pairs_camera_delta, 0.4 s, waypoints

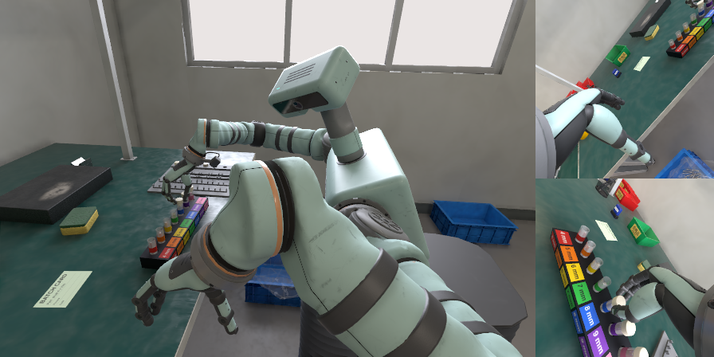R -248 57 813, -1 90 43, -93 15 -33, 15, tips 12 25 104, 20 52 105, 5 53 106. L -91 166 343, -1 90 44, 98 10 -17, 81, tips 13 10 103, 18 -89 104, 3 -90 105. Base. Camera 494, 1 -90 -44

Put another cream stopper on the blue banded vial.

R: position x=+0 y=-5 z=-3 rotation rx=+0.6 ry=+0.5 rz=-0.2 grip=+7 thumb thumb_x=+0 thumb_y=-4 thumb_z=+0 index index_x=+0 index_y=+3 index_z=+0 middle middle_x=+0 middle_y=+3 middle_z=+0 | L: position x=+0 y=+0 z=+0 rotation rx=+0.0 ry=+0.0 rz=+0.1 | base forward=+0 left=+0 turn_left=+0.0
